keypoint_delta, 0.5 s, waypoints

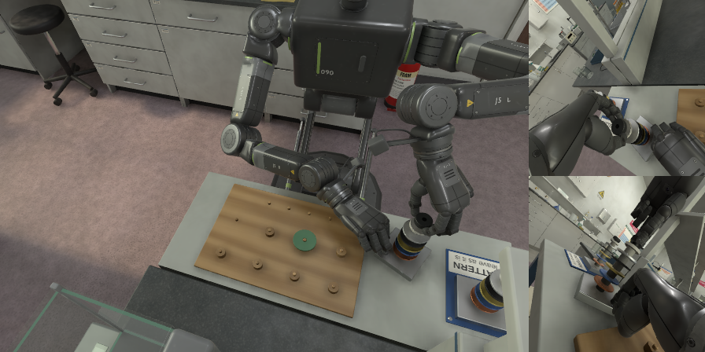R 228 690 325, 38 77 -51, 46 -64 -62, 0, tips 21 44 80, 17 49 125, 6 43 74, -10 40 66, -22 39 60. L 274 558 322, 0 100 1, -43 -1 90, 24, tips 15 -27 124, 23 -66 125, 6 -67 125, -10 -40 62, -21 -39 57. Base. Camera 1513, -4 78 62, 100 5 0

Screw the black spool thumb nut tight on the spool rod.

R501514499497504504497505503t501500500i504484493m500500500r500500500l500500500 L501500499537500485464500518t501484496i499509498m500508497r500499495l500499496 B500500500
